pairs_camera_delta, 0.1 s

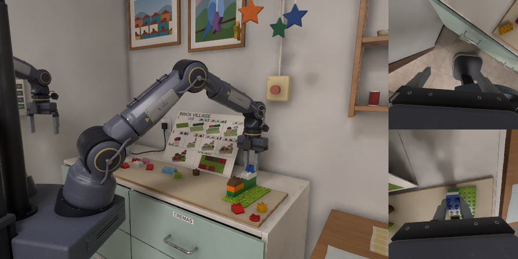R 225 146 984, 0 99 17, 74 12 -66, 30. L -647 5 1077, -1 99 17, 98 4 -21, 110. Base. Camera 400, 0 -99 -17

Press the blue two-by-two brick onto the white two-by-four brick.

R: position x=+0 y=+1 z=+0 rotation rx=+0.0 ry=-0.1 rz=+0.1 grip=+15 | L: position x=+0 y=+0 z=+0
